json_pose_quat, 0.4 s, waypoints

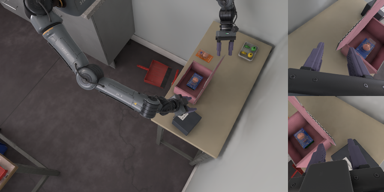R 730 -100 956, 45 63 -64, 81 -58 0, 52. L 728 264 958, 46 -61 -64, -80 -59 0, 52. Base. Camera 788 -528 2040, -24 28 -93, 82 58 -4
{"right": {"position": [0.730, -0.100, 0.956], "rotation": [0.195, -0.806, -0.412, -0.377], "gripper": 0.052}, "left": {"position": [0.728, 0.264, 0.958], "rotation": [0.189, 0.809, -0.409, 0.377], "gripper": 0.052}, "base": [0.000, 0.000, 0.000]}

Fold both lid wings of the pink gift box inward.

{"right": {"position": [0.725, -0.068, 0.930], "rotation": [0.195, -0.803, -0.416, -0.378], "gripper": 0.016}, "left": {"position": [0.724, 0.231, 0.931], "rotation": [0.188, 0.809, -0.406, 0.381], "gripper": 0.016}}
